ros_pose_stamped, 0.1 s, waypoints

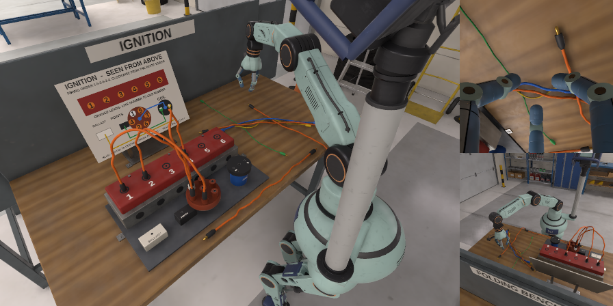R 551 -355 997, 4 8 -100, -92 -39 -7, 43, tips 0 -30 147, 26 15 147, -26 15 146. Base. Camera -45 595 1621, 43 -58 -69, -80 -60 1
pose: {position: {x: 0.5511, y: -0.3546, z: 0.9974}, orientation: {x: -0.833, y: 0.552, z: 0.006, w: 0.045}}
gripper: {position: 0.0434}
thumb: {thumb_x: 0.0000, thumb_y: -0.0299, thumb_z: 0.1469}
index: {index_x: 0.0255, index_y: 0.0145, index_z: 0.1469}
middle: {middle_x: -0.0259, middle_y: 0.0149, middle_z: 0.1464}
base: {forward: 0.0000, left: 0.0000, turn_left: 0.000}

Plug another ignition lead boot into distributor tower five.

pose: {position: {x: 0.5435, y: -0.3733, z: 0.9751}, orientation: {x: -0.763, y: 0.646, z: -0.001, w: 0.032}}
gripper: {position: 0.0433}
thumb: {thumb_x: 0.0000, thumb_y: -0.0300, thumb_z: 0.1469}
index: {index_x: 0.0251, index_y: 0.0143, index_z: 0.1468}
middle: {middle_x: -0.0260, middle_y: 0.0149, middle_z: 0.1463}
base: {forward: -0.0001, left: 0.0006, turn_left: 0.000}
